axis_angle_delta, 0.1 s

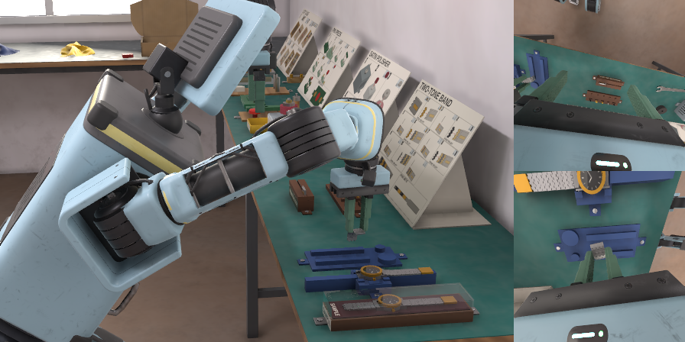R 541 -68 86, -2 2 -100, -99 -16 2, 21. L 371 223 286, 0 0 -100, 0 100 0, 110. Base. Camera 145 -1510 693, 12 94 -31, 99 -13 0

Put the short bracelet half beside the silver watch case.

right position: -1.7 -3.0 -0.1; rotation: 0.01 0.11 0.99 21.6; gripper: 0.0
left position: 0.0 -0.1 0.1
base: 0.0 0.0 0.0
